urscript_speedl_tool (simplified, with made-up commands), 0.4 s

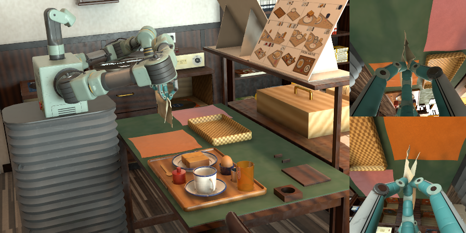R -63 525 1968, 1 97 25, -97 -5 24, 0, tips 0 -7 148, 6 6 148, -4 3 147. L -115 525 2153, 13 97 -20, 71 5 71, 0, tips 0 8 148, 5 -5 148, -5 -6 148. Base. Camera 702, -2 30 95, 100 6 0

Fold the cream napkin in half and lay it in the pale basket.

right: speedl(in_tool([0.064, -0.110, -0.032, 0.08, -0.02, -0.05]), a=5)
right: rq_move(238)
right: set_thumb([0.000, 0.000, 0.000])
right: set_index([0.000, 0.000, 0.000])
right: set_middle([0.000, 0.000, 0.000])
left: speedl(in_tool([-0.128, -0.011, 0.020, -0.12, -0.02, -0.03]), a=5)
left: rq_move(236)
left: set_thumb([0.000, 0.000, 0.000])
left: set_index([0.000, 0.000, 0.000])
left: set_middle([0.000, 0.000, 0.000])
set_base([0.000, 0.000, 0.000])
